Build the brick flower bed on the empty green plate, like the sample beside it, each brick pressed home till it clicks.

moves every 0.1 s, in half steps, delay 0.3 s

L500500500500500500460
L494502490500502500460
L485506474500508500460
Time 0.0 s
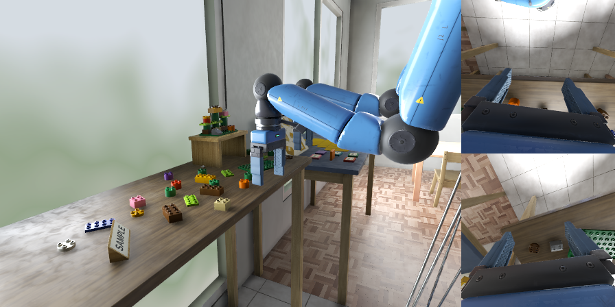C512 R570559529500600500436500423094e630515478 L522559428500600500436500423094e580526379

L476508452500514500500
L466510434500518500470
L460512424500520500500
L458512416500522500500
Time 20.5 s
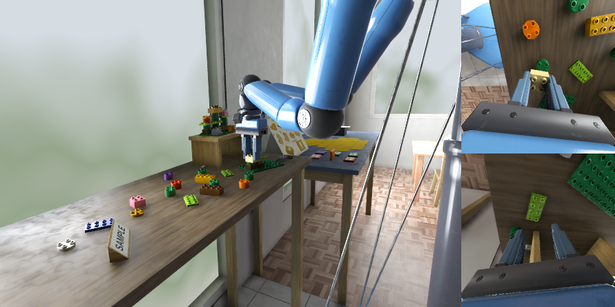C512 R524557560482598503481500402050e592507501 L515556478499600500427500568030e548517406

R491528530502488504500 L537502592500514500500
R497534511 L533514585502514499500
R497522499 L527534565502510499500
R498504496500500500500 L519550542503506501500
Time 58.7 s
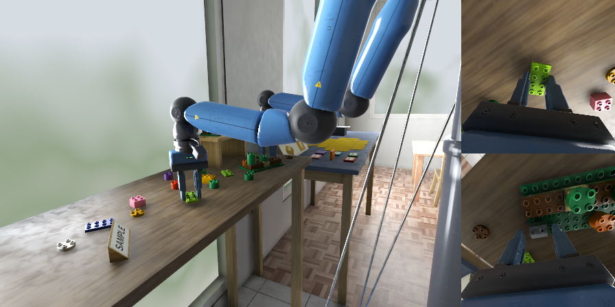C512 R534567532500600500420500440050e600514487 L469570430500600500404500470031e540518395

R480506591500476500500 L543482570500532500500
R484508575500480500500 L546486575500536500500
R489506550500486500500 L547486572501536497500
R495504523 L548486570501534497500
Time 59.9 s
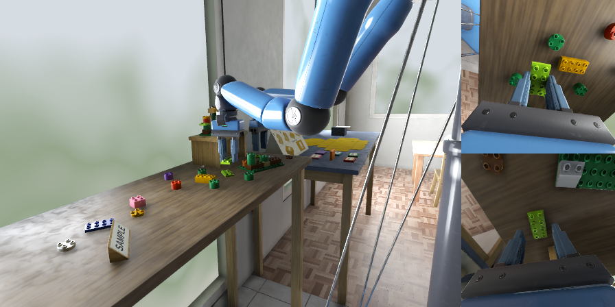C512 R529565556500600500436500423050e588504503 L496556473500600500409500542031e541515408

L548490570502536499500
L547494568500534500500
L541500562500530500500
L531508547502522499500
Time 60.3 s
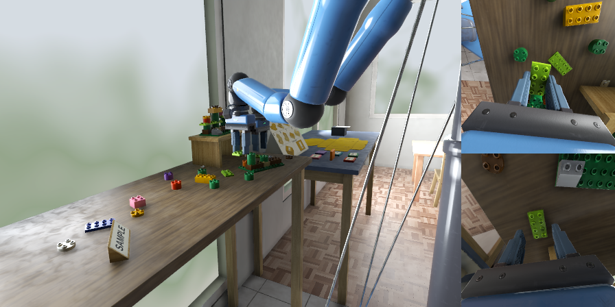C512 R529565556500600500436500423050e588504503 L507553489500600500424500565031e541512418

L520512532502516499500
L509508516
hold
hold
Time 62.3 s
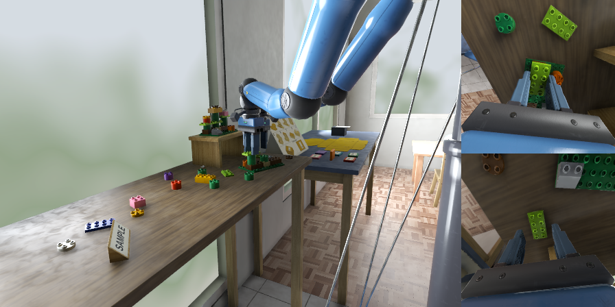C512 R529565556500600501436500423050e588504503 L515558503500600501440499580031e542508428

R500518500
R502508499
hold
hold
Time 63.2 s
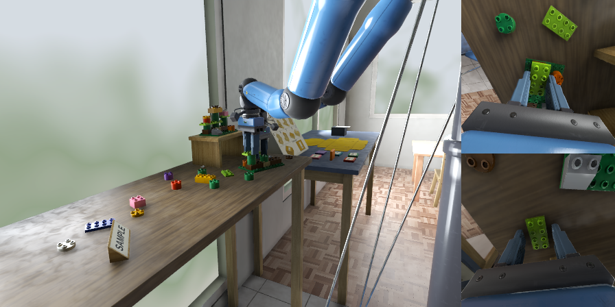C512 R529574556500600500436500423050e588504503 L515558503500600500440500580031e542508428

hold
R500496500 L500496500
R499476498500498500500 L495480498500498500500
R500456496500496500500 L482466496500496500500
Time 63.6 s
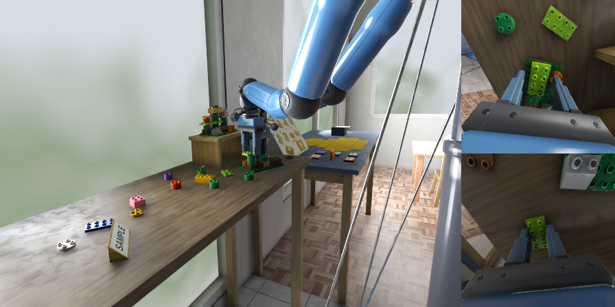C512 R529573556500600500436500423031e588504503 L515558503500600500440500580050e542508428

R501452486500490500500 L457472489500490500500
R501460477500480500500 L432486485500484500500
R500472468499472498500 L412502482500478500500
R499480462499466498500 L403514478500476500500
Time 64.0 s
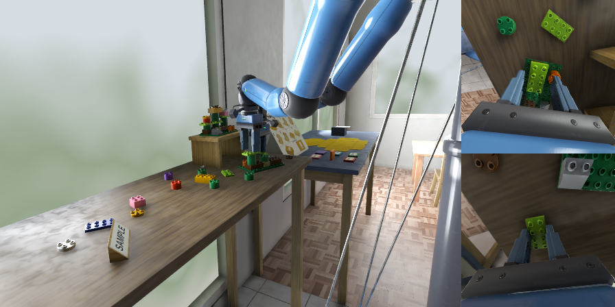C512 R529568556500600500437500422031e589505502 L513554503500600500439500579050e542508429

R500486459500464500500 L403528478500476500500
R501488456500462500500 L404538480501478502500
R501486456500462500500 L413540479501480502500
R499486457500462500500 L421538482500480500500
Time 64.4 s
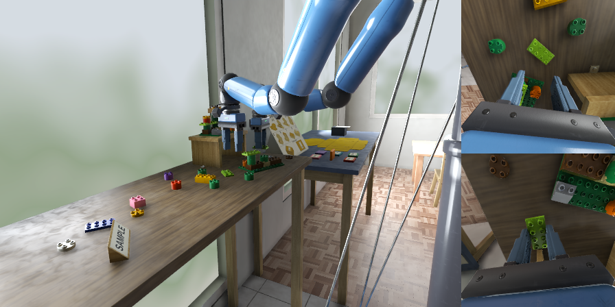C512 R529561549500600500454500411031e591507498 L496554498500600500428500569050e534505429

R502486458497462499500 L440528487500484500500
R502486458497462499500 L459518493501490502500
R502486458500462500500 L479510495
R501486456500462500500
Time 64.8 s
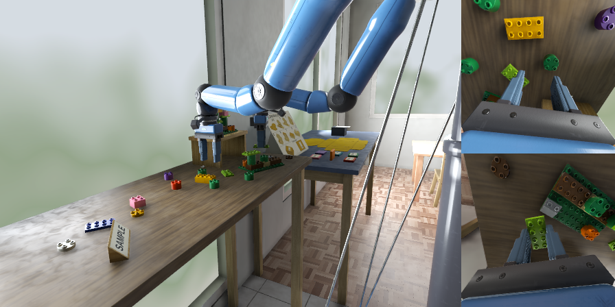C512 R529559539500600501482501402031e593510493 L476562494501600500417501556050e524501431

R501486456500464500500
R501486456500464500500
R500486459500462500500
R500486459500462500500
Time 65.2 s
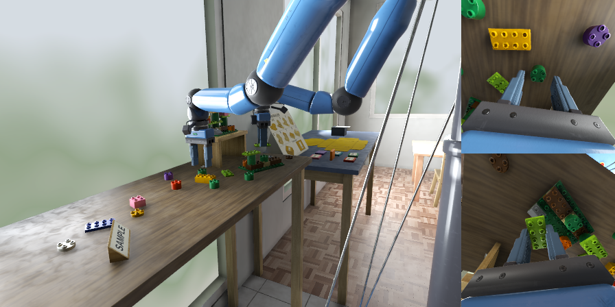C512 R529555530500600500512500401031e596512488 L470565493500600500415500553050e521499431

R500488459500464500500
R501494461500468500500
R501508470500474500500
R500522479500480500500
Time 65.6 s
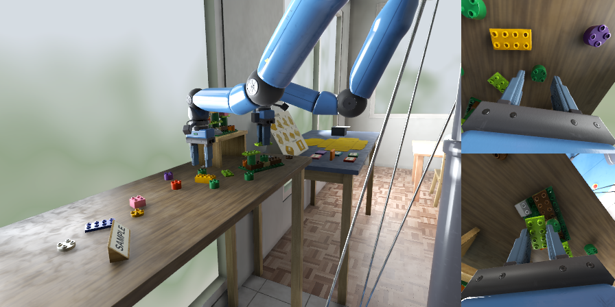C512 R529552520500600500540501408031e598514484 L470565493500600500415500553050e521499431

R500534488
R502538495498498501500
R500524500
R500508500500500500500
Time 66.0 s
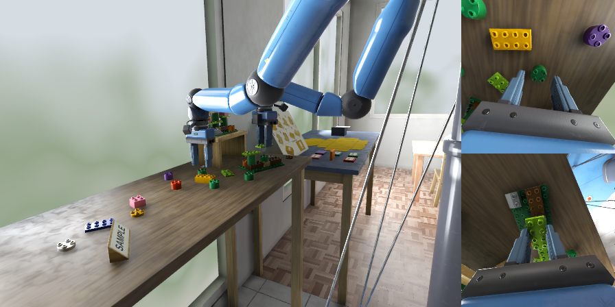C512 R529554513500600501558501419031e600515481 L470565493500600500415500553050e521499431

hold
hold
R499504498
R497510499500498500500
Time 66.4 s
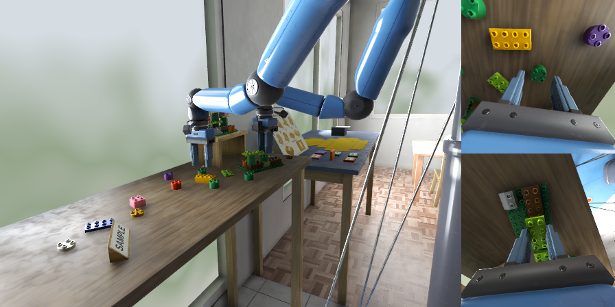C512 R529559513500600500559500419031e601515481 L470565493500600500415500553050e521499431

R497508499
R499504498
R499504498
R499506498
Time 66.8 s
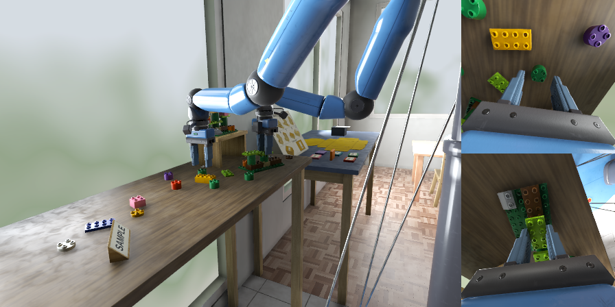C512 R529561513500600500559500420031e601515480 L470565493500600500415500553050e521499431

R502514499
R504522498
R504520498
hold
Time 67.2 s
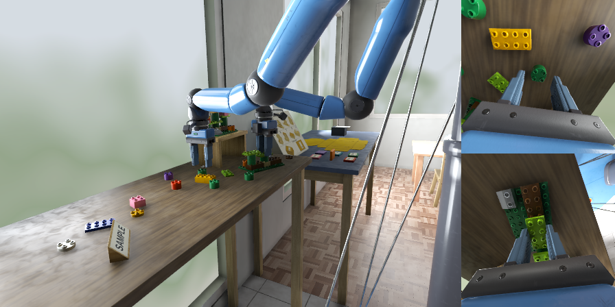C512 R529561513500600500560500420031e601515480 L470565493500600500415500553050e521499431

hold
R502508499 L496514502
R500500500 L496528502
L498530501
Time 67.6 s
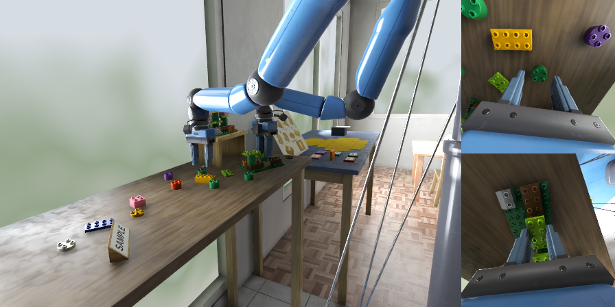C512 R529562512499600500560501420031e601515480 L470565493500600500415500553050e521499431

L500524500
L502514499
L500506500
L500504500
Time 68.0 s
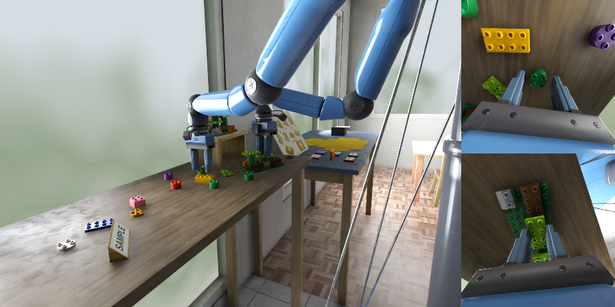C512 R528562513500600500560500420031e601515480 L470570493500600500415500553050e520498432

hold
hold
R500498500500500500519 L500498500500500500460
L500498500500500500460
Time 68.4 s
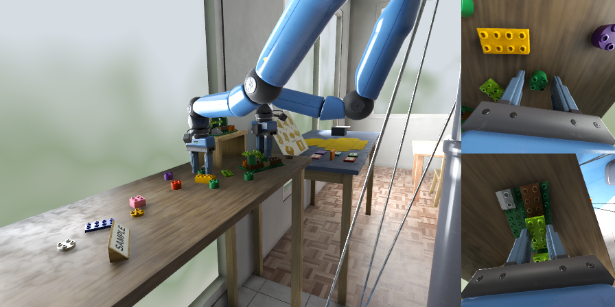C512 R529562512500600500560500420031e601515480 L470572493500600500415500553050e520497432

L500500500500500500460
L502500499500500500460
L502498499500500500469
hold
R502498499 L500496500
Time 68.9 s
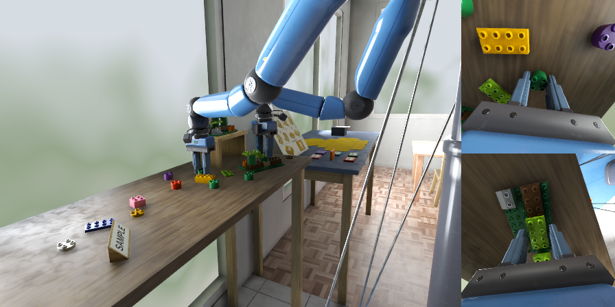C512 R529562513500600500560500420049e601515480 L470572493500600500415500553030e520497432

R504484503500502500500 L503476501
R510470510500504500493 L511456503
R524472528500508500500 L535448513500504500500
R542484543500512500500 L561448523500510500500
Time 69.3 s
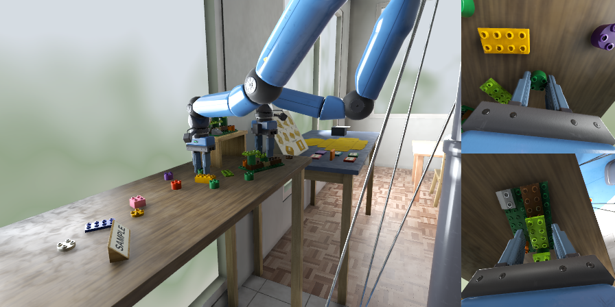C512 R529562513500600500560500420050e601515480 L470571493500600500415500553030e520498432

R554496557500516500500 L582450532498512501500
R562504566499520498500 L594456537497514499500
R566512571499522498500 L596460541499514498500
R564516570502520499500 L595462539499514498500
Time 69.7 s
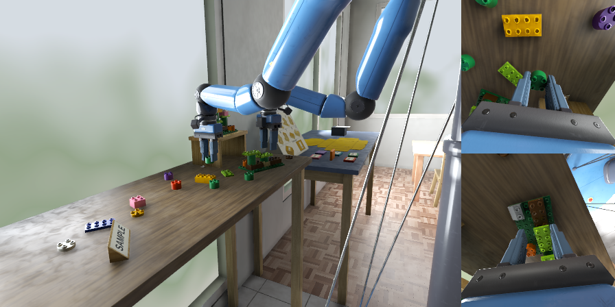C512 R535557520499600500553500416043e603516482 L479560497499600501418499557030e525501431

R563518568502520499500 L596474538500516500500
R562518566502520499500 L599486539502516499500
R559516561502518499500 L603494541501516497500
R553514555500516500500 L603500541499516498500
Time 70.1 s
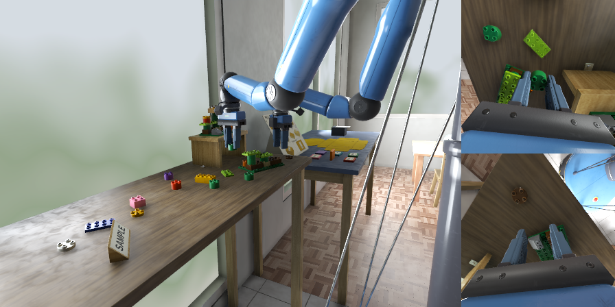C512 R549560535500600500539500408043e608517484 L501551506499600500424500565030e534503434

R540512544500514500500 L603510542500516500500
R526508531502508499500 L597522540500514500500
R513504516502504499500 L582536532500512500500
L565544526502510499500
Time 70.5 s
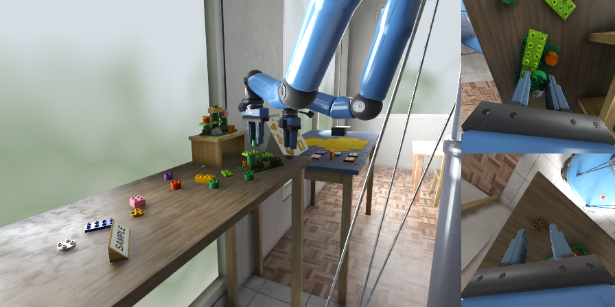C512 R562563548500600499526499404043e611517487 L524550515500600500433500574030e543502438

L538546515502506499500
L516542505
L503524501
hold
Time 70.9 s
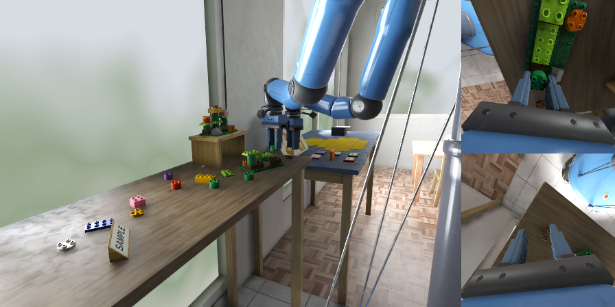C512 R564564552500600500524500403043e612516488 L541559522500600500440500580030e550500442

hold
hold
L499504498500502500500
L499508498
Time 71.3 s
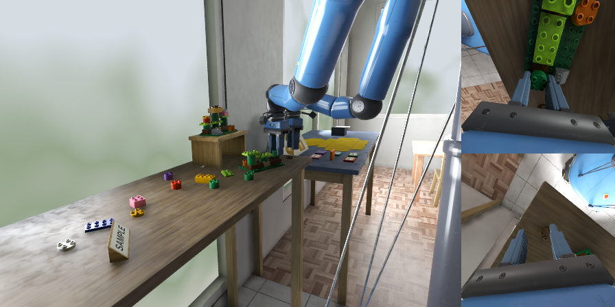C512 R564564551500600500524500403043e612516488 L541563522500600500440500580030e551500443

L500508500
L500508500
L499514498
L500520496
L500520496
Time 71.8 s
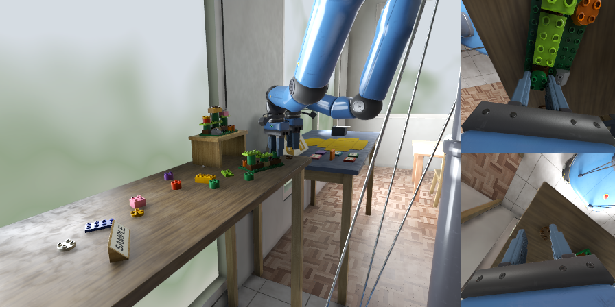C512 R564564551500600500524500403043e612516488 L541565522500600500441500581030e551500443

hold
hold
L499508498
L500500500500500500520
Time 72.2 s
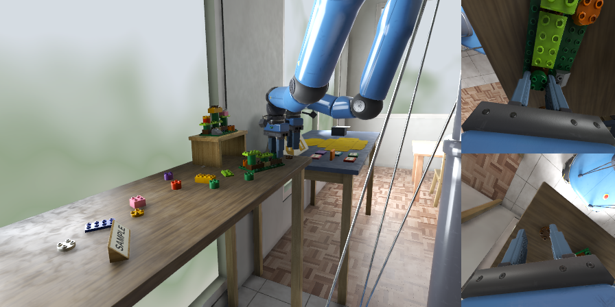C512 R564564551500600500524500403043e612516488 L541566522500600501441499581030e551499443

hold
hold
L499498498
hold
hold
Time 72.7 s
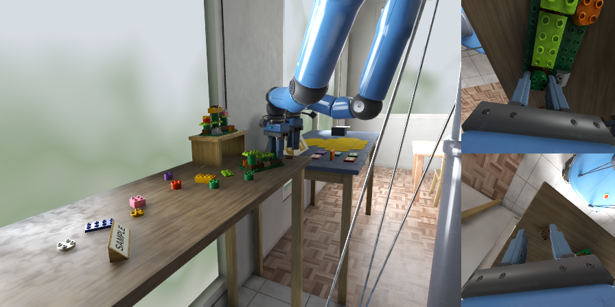C512 R564564551500600500524500403043e612517488 L541566522500600500441499581036e551500443

R498498496 L500496500
R486494483 L499478498
R470488466 L492456493500496500500
R454482445 L473450476499488498500
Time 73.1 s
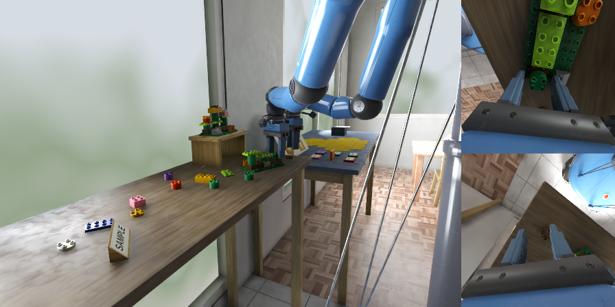C512 R564564551500600500524500403043e612516488 L541566522500600501441499581050e551500443

R441478430 L454452457499480498500
R435476424 L436462442500472500500
R431474421 L424474432500466500500
R430476422 L419488428498464501500
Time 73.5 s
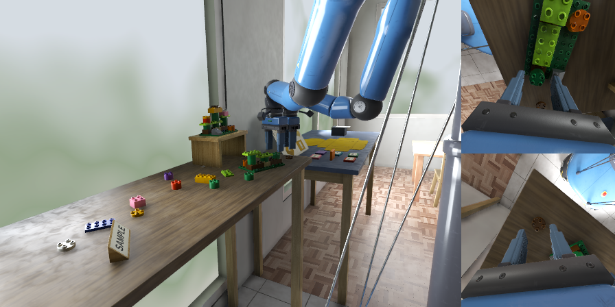C512 R558562544500600500524500403043e611517486 L538558520500600500437500578050e550501440

R432476423 L419496428498464501500
R432478423 L420500430500464500500
R431480421 L419502428500464500500
R431486421 L419504428498464501500
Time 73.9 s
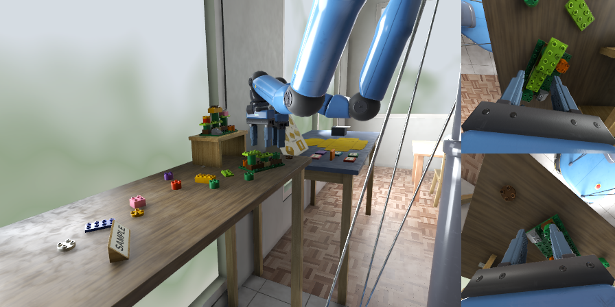C512 R543556527500600501524501403043e607516483 L523552505500600500420500561050e545507430

R431492420 L419508428498464501500
R430496420 L419512428500464500500
R430498420 L420514430500464500500
R431500421498500501500 L420512430498466501500
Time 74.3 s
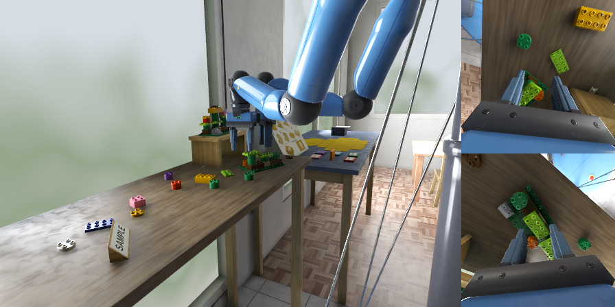C512 R528552510500600501524501403043e599515480 L505552490500600500407500536050e540511420

R431504421 L420514430498464501500
R432516423 L420514430498464501500
R432526423 L420514430500464500500
R433532425 L419514428500464500500
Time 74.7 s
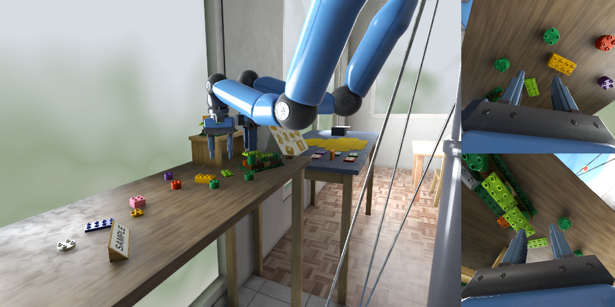C512 R512552492501600501524500403043e588511477 L486555474500600500400500509050e536513413

R434536427 L419514428498466501500
R438534429 L420512430499466503500
R445530437 L420512430501464502500
R458524452 L420512430500464500500
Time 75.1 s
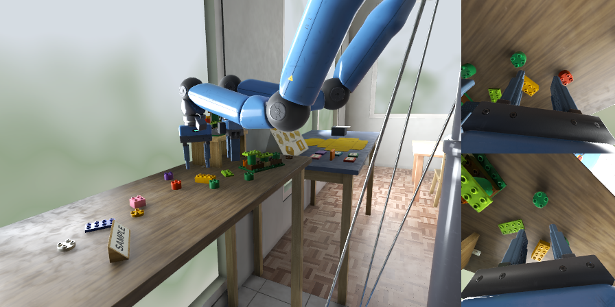C512 R497557475501600500524500403043e576505471 L469558458501600500402501481050e530512408

R471516468 L420512430498464501500
R484508484 L425514434498466501500
L432512439498470501500
L447510454499476503500
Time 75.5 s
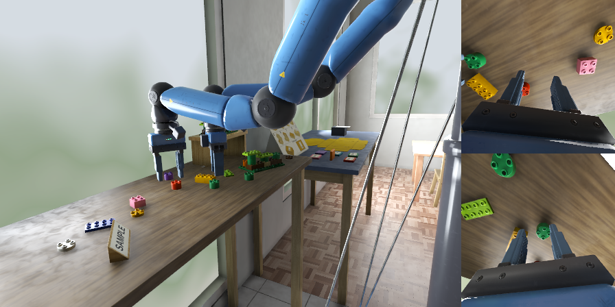C512 R485564461501600500524500403043e564495465 L450561442501600501411501455050e521510405

L465508469501484502500
L484504484500492500500
hold
hold
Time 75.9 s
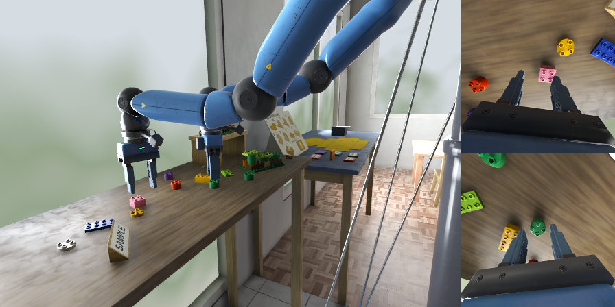C512 R483565458500600500524500403043e562493464 L435564429500600500423500436050e511505402

L501498502
hold
hold
R500512500
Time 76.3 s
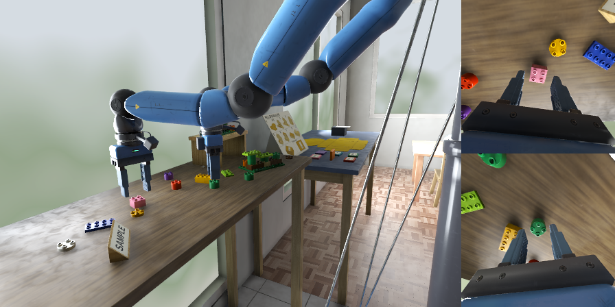C512 R483565459500600500524500403043e562493464 L433565427500600500426500433050e509504402

R502526499
R502528499
R500524500
R500516500
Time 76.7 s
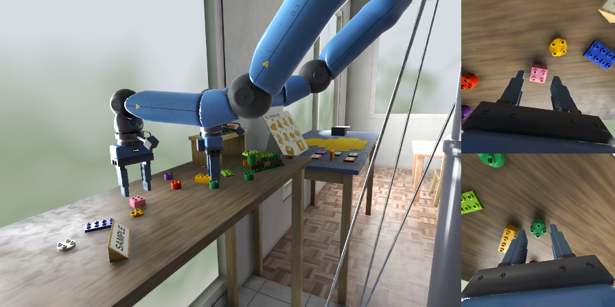C512 R483567459500600500524500403043e561492464 L433565427500600500426500433050e509504402

R500508500
hold
hold
R500500500500500500460
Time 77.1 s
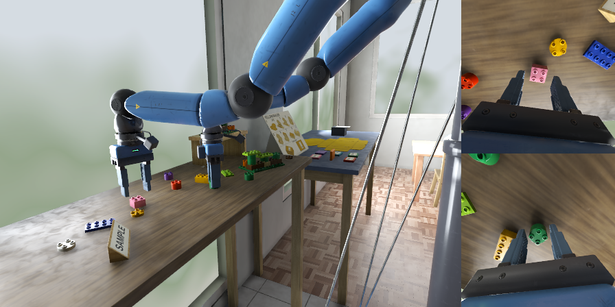C512 R483572459500600500524500403043e560491464 L433565427500600500426500433050e509504402

R500500500500500500460
R500500500500500500460
hold
R502500499500500500467
hold
